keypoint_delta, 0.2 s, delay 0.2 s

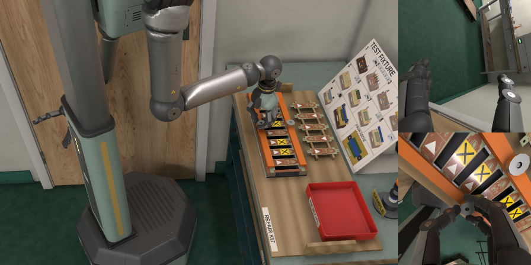R 246 992 1036, 0 100 -2, 81 -1 -58, 22, tips 0 -16 144, 23 7 143, 0 24 148, -23 8 144. L -564 1190 1151, -64 47 -61, -63 -77 7, 126, tips 0 76 145, 23 -74 147, 0 -74 147, -23 -74 147. Base. Camera 1845, 2 71 70, 100 -3 0

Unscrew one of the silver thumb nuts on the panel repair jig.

R500500495507500468490501534t500510496i500501501m500485496r500501500 L500500500 B500500500
